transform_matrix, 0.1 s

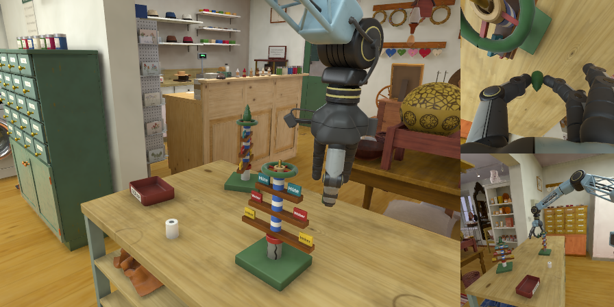R 513 -681 170, -1 1 -100, 100 6 -1, 20, tips 0 -23 175, 30 95 176, 0 21 178, -30 98 176. Camera -91 -700 431, 89 34 -31, 37 -93 1
matrix: -0.064 0.998 -0.007 0.513 0.998 0.064 0.009 -0.681 0.009 -0.006 -1.000 0.170; gripper: 0.020; thumb: 0.000 -0.023 0.175; index: 0.030 0.095 0.176; middle: 0.000 0.021 0.178; ring: -0.030 0.098 0.176

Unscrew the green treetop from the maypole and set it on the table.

matrix: 0.101 0.995 -0.002 0.521 0.995 -0.101 0.003 -0.697 0.003 -0.002 -1.000 0.134; gripper: 0.005; thumb: 0.000 -0.010 0.171; index: 0.030 0.094 0.176; middle: 0.000 0.000 0.169
